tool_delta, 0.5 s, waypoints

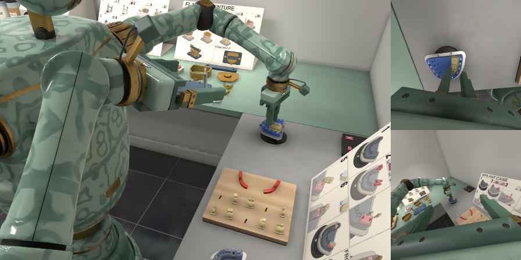R -3 246 501, 70 29 65, 66 7 -75, 110. L 256 587 892, 1 100 1, -65 2 -76, 22. Base. Camera 1533, 0 58 82, 100 0 0

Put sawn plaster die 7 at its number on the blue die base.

R500500500 L520606468521538489507 B500500500
